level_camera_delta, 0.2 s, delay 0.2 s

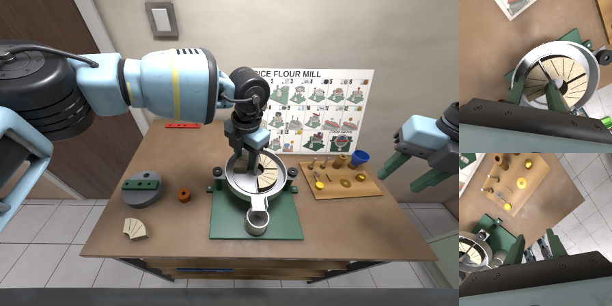R 341 275 185, 0 100 0, 85 0 -53, 44. L 44 360 308, 4 100 -3, 69 -5 -72, 40. Base. Head 0 47. Camera 476, 0 73 68, 100 0 0

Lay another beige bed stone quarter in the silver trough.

R500500500 L499495500500500500515 B500500500 E500499
